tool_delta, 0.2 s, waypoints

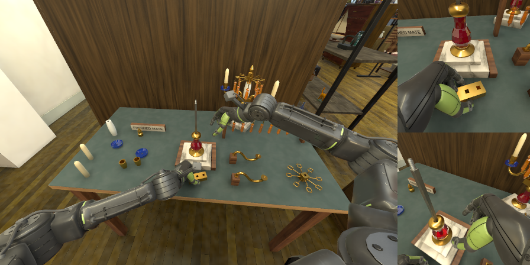R 61 392 484, -55 84 -4, -9 -1 100, 34, tips 15 13 124, 16 80 126, 6 43 74, -10 40 66, -21 39 59. L -11 554 360, 51 85 14, 26 0 -97, 19, tips 15 -22 124, 15 -68 125, 6 -43 75, -10 -40 66, -22 -39 60. Base. Head -19 41. Camera 572, 0 65 76, 100 0 0

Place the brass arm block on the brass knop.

R500500500500500500499t500500500i500500500m500500500r500500500l500500500 L500500500500500500498t500500500i500505500m500500500r500500500l500500500 B500500500
